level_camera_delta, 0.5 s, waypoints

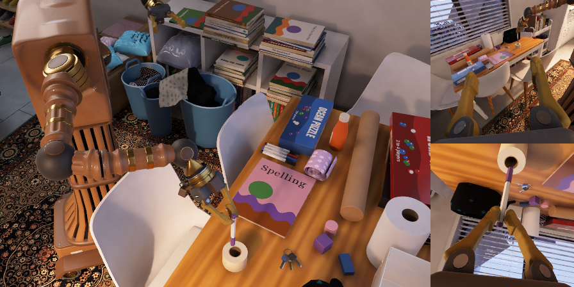R 33 872 628, 56 72 -41, 59 1 81, 11. L -179 749 1424, 46 13 -88, -88 -7 -47, 100. Camera 1072, 0 69 72, 100 1 0

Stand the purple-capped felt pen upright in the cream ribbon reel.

R508524494500500501489 L500500500500500500500
